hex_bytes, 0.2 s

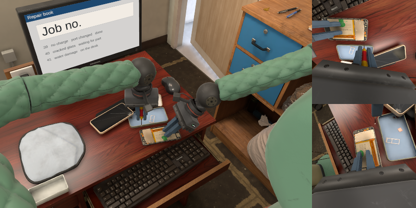R 73 800 649, -64 74 -18, -26 0 96, 13. L -23 747 674, 0 100 2, -100 0 -5, 13. Base. Camera 824, 3 71 70, 100 -4 0

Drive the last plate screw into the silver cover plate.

7D47FA82D800800800E1B8567EC8277E480230BFFF800800800
